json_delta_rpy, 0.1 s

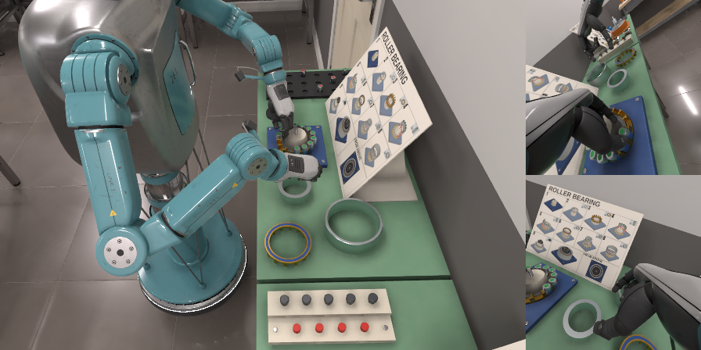R 419 -225 976, 0 42 -91, 100 0 0, 42, tips 15 7 124, 15 86 125, 7 44 74. L 384 7 918, -3 0 -100, -49 87 1, 15, tips 15 -26 124, 15 -69 125, 7 -43 71. Base. Camera 357 -808 1637, -3 67 -75, 100 0 -4

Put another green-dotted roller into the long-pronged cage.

{"left": {"position": {"x": -0.2, "y": 0.0, "z": 16.2}, "grip": 0.16, "index": {"index_x": 0.1, "index_y": 0.9, "index_z": 0.9}}}
